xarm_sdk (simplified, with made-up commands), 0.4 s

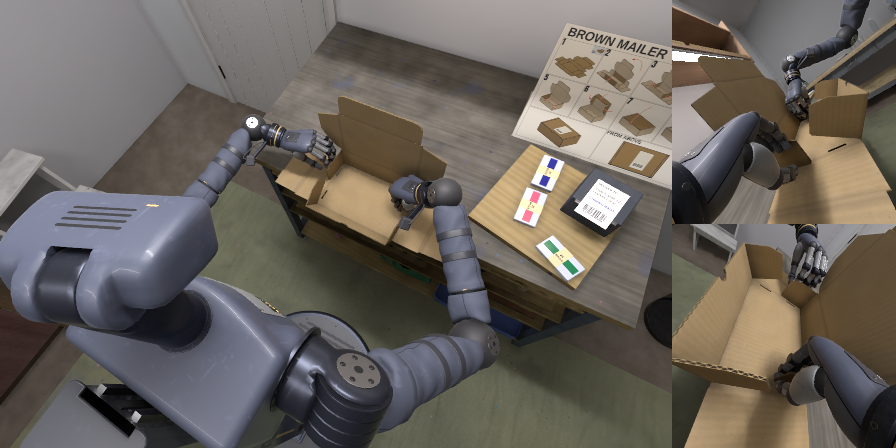R 543 -101 818, 4 0 -100, 33 94 1, 0, tips 12 38 124, 21 49 125, 4 52 124, -13 53 121, -28 53 109. L 555 149 851, 13 -62 -78, -14 76 -63, 24, tips 15 -22 124, 20 -59 122, 4 -63 122, -13 -72 122, -27 -74 109. Base. Camera 94 -258 1722, 32 29 -90, 49 -87 -11
right.set_servo_cartesian([542.9, -100.9, 818.2, 179.4, 2.0, 160.9])
right.set_gripper_position(0)
right.move_thumb(12.3, 37.8, 123.6)
right.move_index(20.8, 49.4, 125.0)
right.move_middle(3.6, 52.1, 123.5)
right.move_ring(-12.6, 53.2, 121.3)
right.move_little(-27.6, 53.3, 108.9)
left.set_servo_cartesian([554.9, 149.0, 851.4, -141.1, 0.5, -169.1])
left.set_gripper_position(211)
left.move_thumb(15.4, -22.2, 124.5)
left.move_index(20.3, -59.0, 122.3)
left.move_middle(3.6, -62.9, 122.3)
left.move_ring(-12.9, -71.6, 122.0)
left.move_little(-27.2, -73.8, 109.4)
base.move(0.0, 0.0, 0.0)

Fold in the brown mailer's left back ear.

right.set_servo_cartesian([536.4, -103.4, 796.1, 180.1, 0.0, 161.0])
right.move_thumb(16.6, 54.1, 118.3)
right.move_index(20.3, 41.2, 121.4)
right.move_middle(3.8, 50.7, 123.3)
right.move_ring(-12.2, 51.4, 121.0)
right.move_little(-27.7, 52.4, 108.7)
left.set_servo_cartesian([560.6, 80.6, 843.9, -135.1, 0.1, -168.2])
left.set_gripper_position(317)
left.move_thumb(15.3, -22.2, 124.5)
left.move_index(21.8, -76.5, 125.9)
left.move_middle(5.0, -70.8, 124.9)
left.move_ring(-12.6, -73.3, 121.8)
left.move_little(-27.5, -74.2, 109.3)
base.move(-0.3, 0.0, 0.0)
